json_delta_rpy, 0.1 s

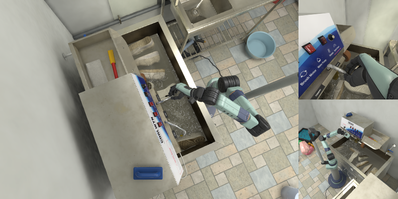R 380 294 600, 37 47 -80, 79 -62 0, 6, tips 15 38 123, 21 58 125, 4 59 125, -12 54 122, -28 56 109. Camera 424 536 1627, 7 -17 -98, -93 -38 0

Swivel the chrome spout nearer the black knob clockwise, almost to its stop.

{"arm": {"position": {"x": -3.8, "y": 4.0, "z": 0.0}, "rotation": {"roll": 0.0, "pitch": 0.0, "yaw": -2.9}, "grip": 0.00}}
